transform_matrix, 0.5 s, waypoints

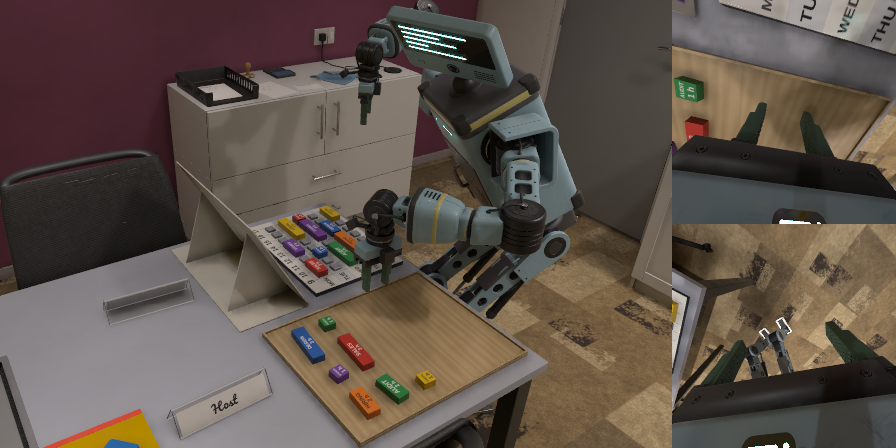R 335 -332 229, 0 1 -100, -35 -94 -1, 110. L 475 413 72, 0 0 -100, -91 -41 0, 48. Base. Camera 839 1611 945, -18 -85 -50, -98 19 4
right matrix: 0.938 -0.347 -0.004 0.335 -0.347 -0.938 0.009 -0.332 -0.007 -0.007 -1.000 0.229; gripper: 0.110
left matrix: 0.406 -0.914 -0.004 0.475 -0.914 -0.406 -0.001 0.413 -0.001 0.004 -1.000 0.072; gripper: 0.048
base: 0.000 0.000 0.000

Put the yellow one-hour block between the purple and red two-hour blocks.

right matrix: 0.938 -0.347 -0.004 0.334 -0.347 -0.938 0.008 -0.333 -0.007 -0.006 -1.000 0.229
left matrix: 0.406 -0.914 -0.010 0.448 -0.914 -0.406 0.006 0.606 -0.009 0.006 -1.000 0.072
